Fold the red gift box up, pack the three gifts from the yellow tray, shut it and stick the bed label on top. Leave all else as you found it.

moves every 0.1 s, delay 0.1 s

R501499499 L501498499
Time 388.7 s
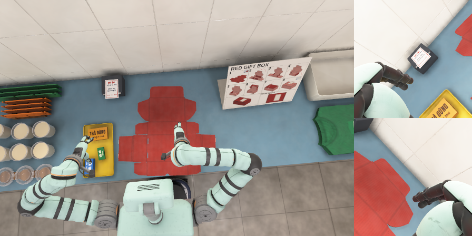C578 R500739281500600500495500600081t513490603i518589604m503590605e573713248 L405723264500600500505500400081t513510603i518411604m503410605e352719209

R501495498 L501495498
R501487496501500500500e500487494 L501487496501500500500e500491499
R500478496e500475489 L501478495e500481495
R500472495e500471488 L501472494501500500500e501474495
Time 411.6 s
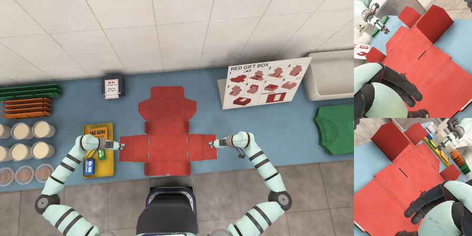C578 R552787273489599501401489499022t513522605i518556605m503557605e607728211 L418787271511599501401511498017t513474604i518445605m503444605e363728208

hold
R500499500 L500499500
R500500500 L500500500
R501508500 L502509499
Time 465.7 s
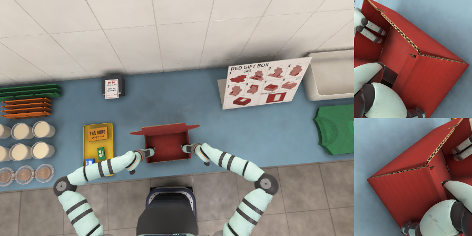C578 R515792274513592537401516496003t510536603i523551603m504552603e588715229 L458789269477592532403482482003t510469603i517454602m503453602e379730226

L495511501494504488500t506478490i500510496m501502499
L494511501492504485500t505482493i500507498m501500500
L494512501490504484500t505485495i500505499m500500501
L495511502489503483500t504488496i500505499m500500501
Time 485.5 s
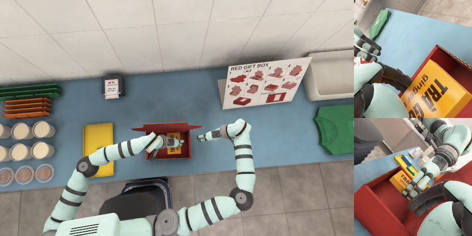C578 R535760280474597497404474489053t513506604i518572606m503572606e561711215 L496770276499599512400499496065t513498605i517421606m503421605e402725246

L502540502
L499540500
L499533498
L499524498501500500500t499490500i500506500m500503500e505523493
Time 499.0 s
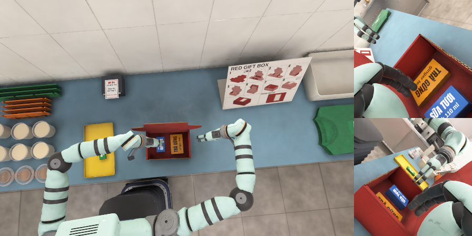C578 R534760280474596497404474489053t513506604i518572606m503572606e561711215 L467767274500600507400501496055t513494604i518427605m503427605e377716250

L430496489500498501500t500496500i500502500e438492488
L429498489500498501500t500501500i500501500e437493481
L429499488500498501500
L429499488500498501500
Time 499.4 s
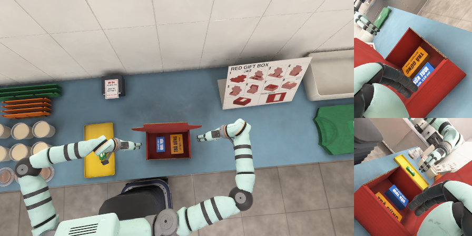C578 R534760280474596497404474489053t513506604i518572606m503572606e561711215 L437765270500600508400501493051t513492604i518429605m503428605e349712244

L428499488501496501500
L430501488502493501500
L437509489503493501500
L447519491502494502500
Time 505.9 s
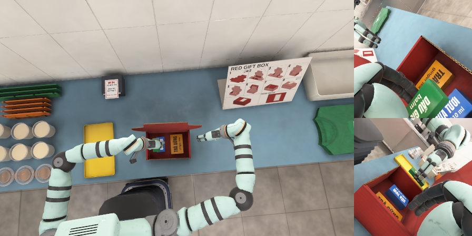C578 R534760280474597497404474489053t513506604i518572606m503572606e561711215 L475766274498599512400499495031t513483604i517440605m503439605e382722250

L548511506
L527525502e534514488
L510534501e516514493
L501538501t500487497m500505498e508519496
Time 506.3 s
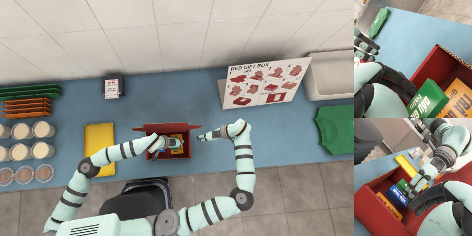C578 R535760280474597497404474489053t513506604i518572606m503572606e561711215 L497772276498599513400499496031t513483604i517440605m503439605e405724244

L499535500
L499528499t500488498
L499516499t500494499i500504499m500502499
L499505498t501500500i500499500m500500501
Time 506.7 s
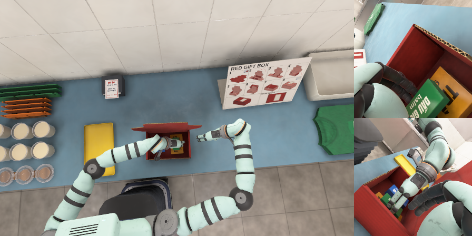C578 R534760280474597497404474489053t513506604i518572606m503572606e561711215 L497788276499599514400500496031t513484604i517440605m503440605e408732243

L498500499t500501500m500499500
Lt500501500i500498500m500498500
Lt500502500i500498500m500497500
Lt500503500i500497500m500496500
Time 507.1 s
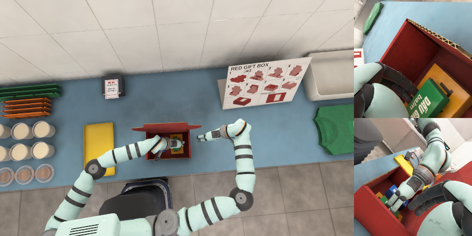C578 R534760280474597497404474489053t513506604i518572606m503572606e561711215 L497789276499599514400500496035t513486604i517438605m503438605e408733243

Lt500505500i500494500m500494500
Lt500503500
hold
hold
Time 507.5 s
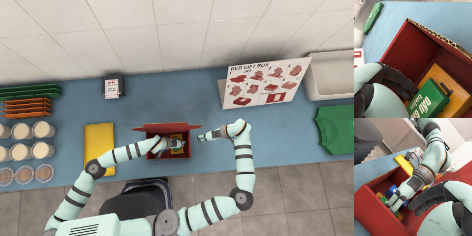C578 R534760280474597497404474489053t513506604i518572606m503572606e561711215 L497789276499599514400500496044t513489604i517433605m503432605e408733243

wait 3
L498498498m501500500
hold
L498498498
hold
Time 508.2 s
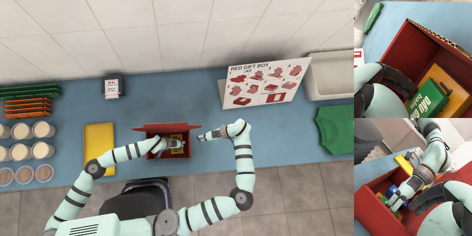C578 R534760280474597497404474489053t513506604i518572606m503572606e561711215 L497789276499599514400500495046t513490604i517432605m504431605e407733243

hold
L499494498
L499472498e501477502
L497450498500501500500e498460503
L489446497500503501500e490460503
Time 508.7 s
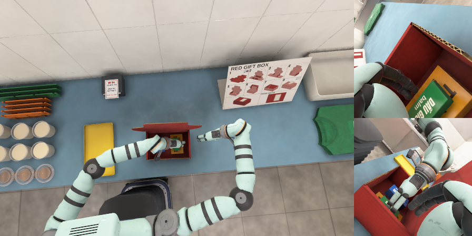C578 R534760280474597497404474489053t513506604i518572606m503572606e561711215 L497784276499599514400500495046t513490604i517432605m504431605e407728244

L478453495501505502500t500503500i500497500m500498500
L463465494501510504500t500508500i500492500m500492500
L451475493501514507500t500513500i500487500m500487500
L444480493502516508500t500517499i500487500m500483500
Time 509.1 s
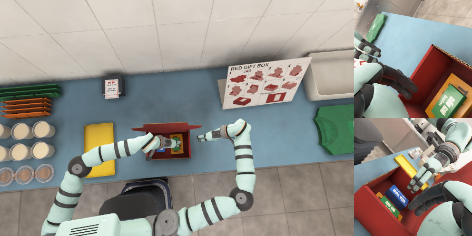C578 R534760280474596497404474489053t513506604i518572606m503572606e561711215 L488765275498599516400497504051t513492604i517429605m504429605e397713246

L442482492502517508500t500514499i500490500m500486500
L442483492502517509500i500492499
L442483492502516509500
L441482492502516509500
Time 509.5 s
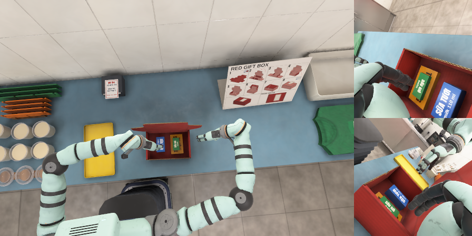C578 R534760280474596497404474489053t513506604i518572606m503572606e561711215 L463757272491597522405485528081t513510603i517413605m504411605e377705248

L441482492501517509500
L442483492501517509500
L442483492502516509500
L441483491502516509500
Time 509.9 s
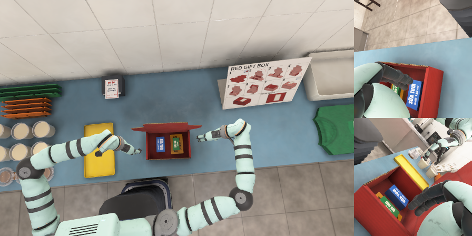C578 R534760280474596497404474489053t513506604i518572606m503572606e561711215 L437750270486595529418473550081t513510603i517411604m504411605e358698244

L441483491501516509500
L442483492501516509500
L442483492502516509500
L441483492502516509500
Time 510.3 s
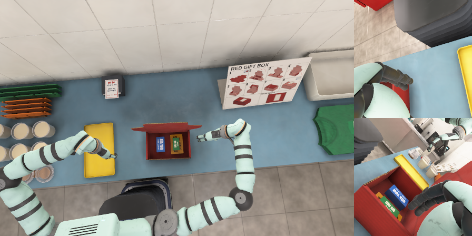C578 R534760280474596497404474489053t513506604i518572606m503572606e561711215 L412743267483592536436462566081t513510603i517411604m504411605e342691234

L441482492502516509500
L441483492502516509500
L445484492502515509500
L467490495501510506500
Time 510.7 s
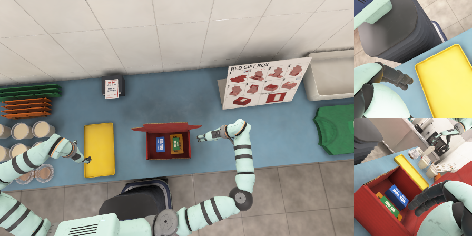C578 R534760280474596497404474489053t513506604i518572606m503572606e561711215 L386736264482588544459452578081t513510603i517411604m504411605e329687221

L489496498
hold
hold
hold
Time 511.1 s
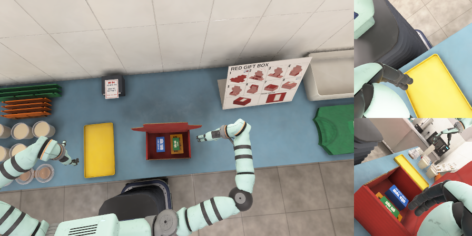C578 R534760280474597497404474489053t513506604i518572606m503572606e561712215 L378733263482587547468450581081t513510603i517411604m504411605e325686216

hold
B499497499
B497487497
B494474495
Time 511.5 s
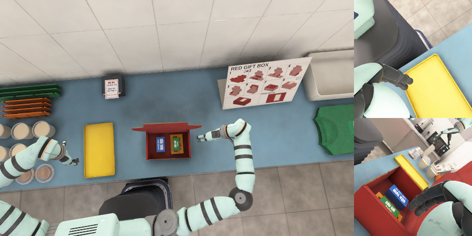C578 R534760280474597497404474489053t513506604i518572606m503572606e561711215 L378734263482587547468450581081t513510603i517411604m504411605e326685216

L506497498 B490462492
B487452489
B486445488
B486443488
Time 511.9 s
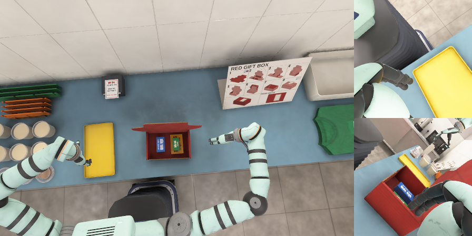C578 R554760275474597498404474492053t513506604i518572606m503572606e579711209 L397734262483587547470450581081t513510603i517411604m504411605e344685217

B486445488
B487450489
B489458491
B492469493
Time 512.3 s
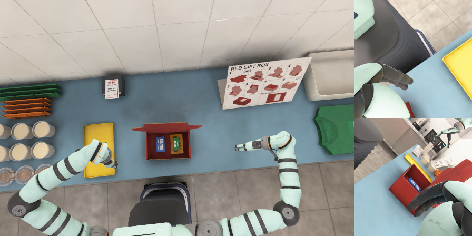C578 R584760267474596499404474495053t513506604i518572606m503572606e605711201 L426733260484586548473450582081t513510603i517411604m504411605e371686216

B496483496
hold
hold
hold
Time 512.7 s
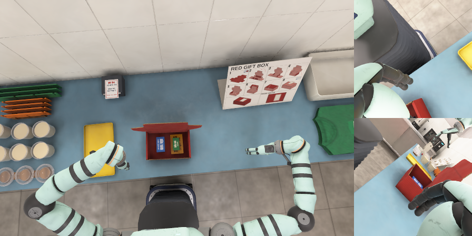C578 R594760264474596499404473496053t513506604i518572606m503572606e615711198 L437733259485586548475450583081t513510603i517411604m504411605e380686216

hold
hold
hold
hold
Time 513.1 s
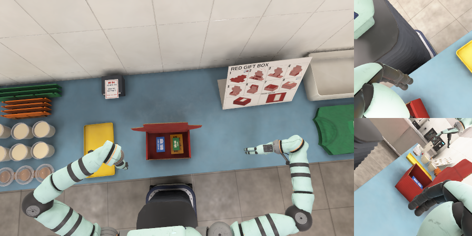C578 R593760264474597499404474496053t513506604i518572606m503572606e615711198 L436733259485587548474450583081t513510603i517411604m504411605e380685216

hold
R478496507512493505500t500498500i500503500m500502500 L501495525
R459495514524486511500t500492500i500508500m500508500 L507491550
R454496517527483513500t500487500i500513500m500513500 L509491559
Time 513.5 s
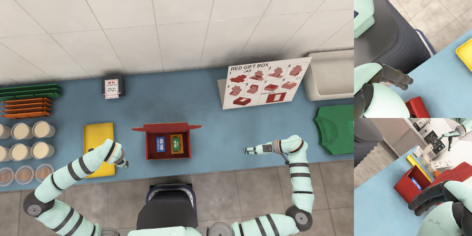C578 R589759265471595505405471490054t513506604i518572606m503573606e615712198 L436733263485587548474450583081t513510603i517411604m504411605e383685219

R454496518527483514500t500485498i500512499m500515499 L509491558
R453496518528483514500t500490498i500509498 L513492552
R453495517529484514500 L519494544502503500500
R453495517528484514500m500502500 L532500529503510500500
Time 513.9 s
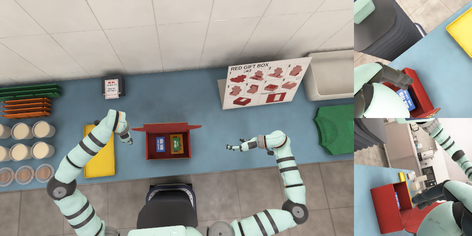C578 R568758275448579531419465453081t513492604i518585606m503588605e613716203 L441730289486587546474451583081t513510603i517411604m504411605e401686231

R452496517528483513500t500499500 L545505515504516501500
R453497518528483513500 L549508508505516501500
R453497519528484514500e479524534 L548510504505513500500
R452497520528484514500e473523537 L540511502506508500500
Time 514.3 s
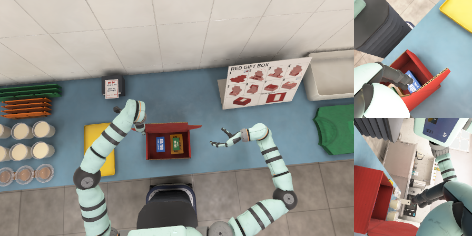C578 R547756284425550542442478422081t512489603i518585605m503590605e608725215 L460732299494585552491448585081t513510603i517411604m504411605e421689238

R454496519526485512500 L531510502507503500500
R471497511516491508500 L517506501505501499500
R490497502506498503500 L505501498
hold
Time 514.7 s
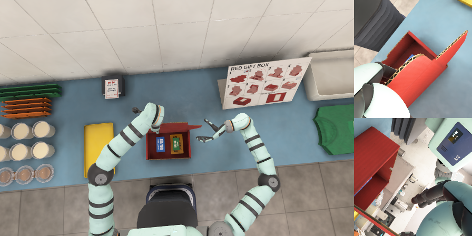C578 R529754292410522537462499408081t512489603i518585605m503590605e598733228 L474736301498581558497442581081t513510603i517411604m504410605e429692239

hold
hold
hold
R498499499 L499500500
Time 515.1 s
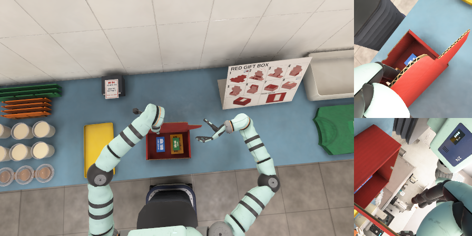C578 R529754291410521538461500408081t512489603i518585605m503590605e598733228 L474736300498581559497441581081t513510603i517411604m504410605e429692239

hold
L499499498
hold
hold
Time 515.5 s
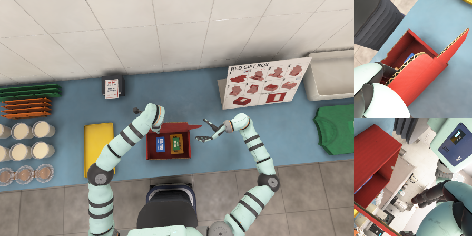C578 R529754291410521538461500408081t512489603i518585605m503590605e598733228 L474736301498581559497441581081t513510603i517411604m504410605e429692240

hold
L497500500506500501500
L497501500512499501500
L498499494516499501500
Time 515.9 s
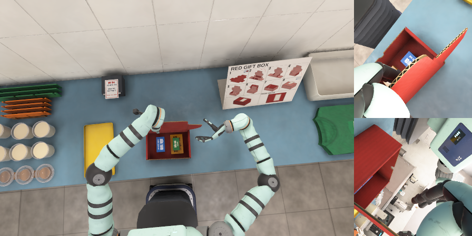C578 R529754292410521538461500408081t512489603i518585605m503590605e598733228 L474737301497577564497436577081t513510603i517411604m504410605e428692239

L499498488519500501500
L499499487520501500500i501500500
L499502487518500500500
L499509486515500500500
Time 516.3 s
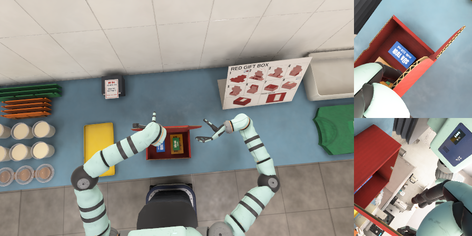C578 R529754291410521538461500408081t512489603i518585605m503590605e598733228 L474735297496557582498418557081t513511603i517410604m504409605e417688237

L500515484512500500500i501501500m499502500
L499521487511500501500m499502500
L499525491511500501500i500499499m500501500
L499525494511500500500m500499500
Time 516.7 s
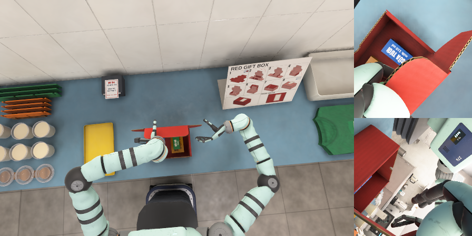C578 R529754291410521538461500408081t512489603i518585605m503590605e598734228 L474741291496541591499409541081t513511603i518414605m503411605e412688236

L499524496511500500500t500499500e501509505
L499521501510500500500e503508505
L499517505509500500500
L498510504
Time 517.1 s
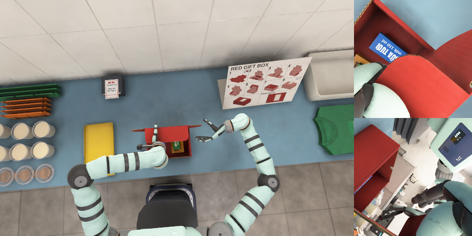C578 R529754291410521538461500408081t512489603i518585605m503590605e598733228 L474751291496527596499404527081t513510603i518414605m503410605e412691237

hold
Lt499497501
Lt499496501
hold
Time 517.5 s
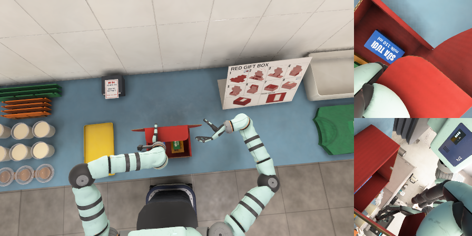C578 R529754291410521538461500408081t512489603i518585605m503590605e598733228 L474752291496525597498403525081t513513602i518414605m503410605e413692238

Lt500494501
Lt500495501
Lt500495501
Lt500495501
Lt500494501
Lt500493502
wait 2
Lt499494501
hold
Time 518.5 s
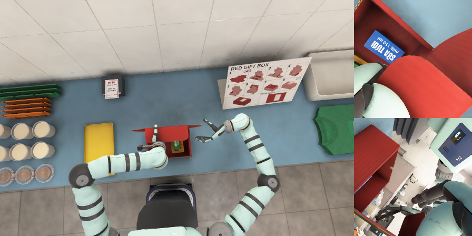C578 R529754291410521538461500408081t512489603i518585605m503590605e598733228 L474752291496525597498403525081t513511603i518414605m503410605e413692238

Lt499495501
Lt499496500
Lt499497500
hold
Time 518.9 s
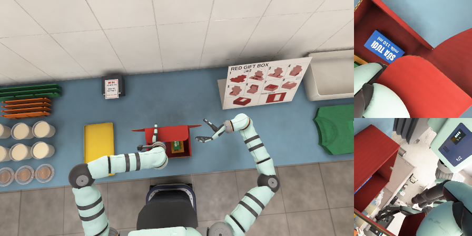C578 R529754291410521538461500408081t512489603i518585605m503590605e598733228 L474752291496525597498403524081t513509603i518414605m503410605e413692238

Lt499496501
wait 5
Lt500496501
hold
hold
L497500497
L485490482
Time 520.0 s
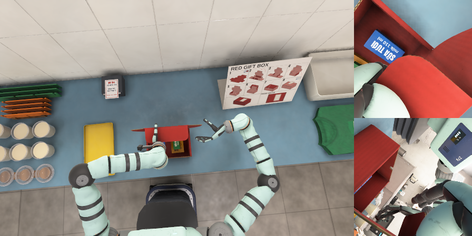C578 R529754291410521538461500408081t512489603i518585605m503590605e598733228 L474752291496525597498403524081t513510603i518413605m503410605e413692238

L471480467500501499500
L463478467496504490500
L459481474490507480500
L455487481485510474500t500501500
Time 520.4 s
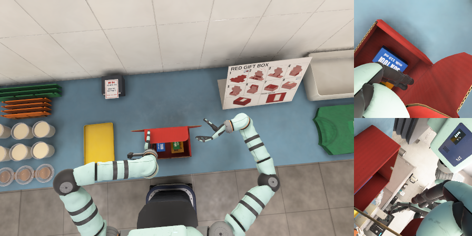C578 R529754292410521538461500408081t512489603i518585605m503590605e598733228 L464746281500527596493404527081t513506603i518413605m503410605e398688231

L453490485483512471500t500504500
L454491488484512470500
L456492490484511469500t500503499
L464496497484511469500t500501499
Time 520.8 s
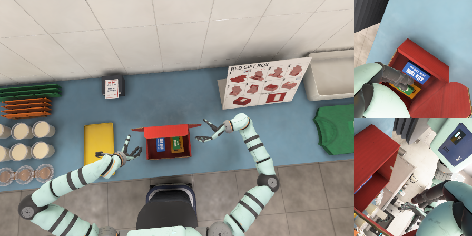C578 R529754291410521538461500408081t512489603i518585605m503590605e598733228 L446742273531543585463423552081t512509603i518412605m503410605e366700208

L476503506484512469500t500501500
L491514519484512468500e501526518
L503523530485512468500
L511528535485512468500
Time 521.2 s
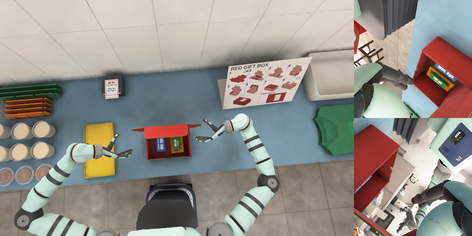C578 R529754291410521538461500408081t512489603i518585605m503590605e598733228 L436744275564540566446462575081t512511603i518412605m503410605e360709202

R498499501 L516529535486510470500
R483502511 L524521529492503481500
R468506520500502500500 L532512522498495493500
R467506519500507500500 L529507519500490498500
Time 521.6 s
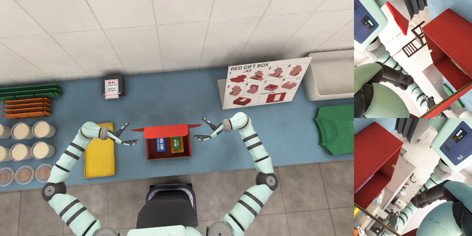C578 R526755294410521538461500408081t512489603i518585605m503590605e595734231 L444755289584522549450499586081t513511603i518412605m503410605e370728222

R475504515501512500500 L522504517500487499500
R484502511501516500500 L514502513501484500500
R492501507500518500500 L507500509501481500500
R498499501500519500500 L502499503500481500500
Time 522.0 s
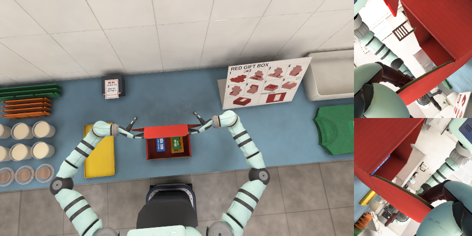C578 R515758303417521552447500415081t512489603i518585605m503590605e591738234 L454758298574521564435500576081t513511603i518412605m503410605e373732225

R501498496500519500500i500504499 L499498496500482500500
R501498492500516500500i500504499 L501498491500483500500
R498498488501514500500 L504498489500486500500
R494499484500509501500 L508499486500491500500
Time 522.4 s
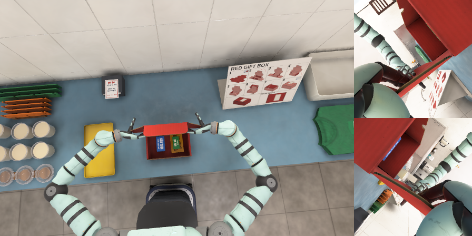C578 R515758303434521572427500432081t513489603i518588605m504590605e599738226 L454758298554521581417500555081t513511603i518412605m503410605e368732218

R489499481500504501500 L514499483501495500500
R483499481t500501500i500499500 L520498484
R479499483500501500500 L523498487
R477499487500502500500 L525499491500498499500t500499500
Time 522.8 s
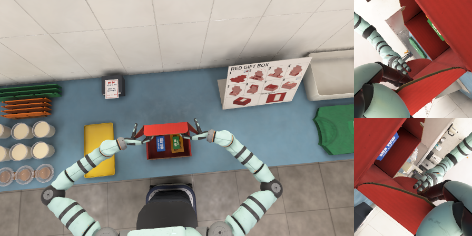C578 R511758295440521577421500439081t513489603i518590604m503590605e603738222 L458758291547520586412499548081t513511603i518412605m503410605e366732216

R478499491500503500500 L523499495499496500500
R486498495 L514499497
R496498497500501500500
Rt501501500
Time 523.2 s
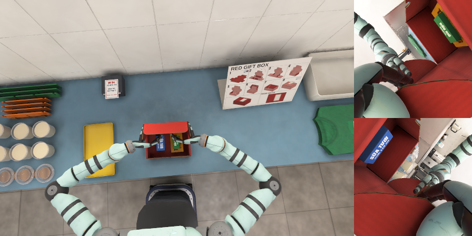C578 R503758292443521579419500441081t513489603i518589604m503590605e601737224 L467758289544521587411500545081t513510603i518412605m503410605e369732220

L500498499
Rt500502500
Rt500502500
Rt500503500 Lt500499500
R499499499t500503501
Rt500504501
Rt500505501
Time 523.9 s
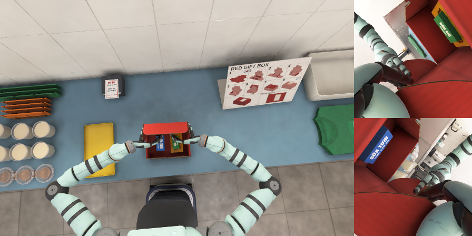C578 R503758292443521580419500442081t513490603i518589604m503590605e601737224 L467758289544521587411500545081t513510603i518412605m503410605e369732220

hold
Rt500504501 Lt500498500
hold
Lt500497500
Lt500496500
hold
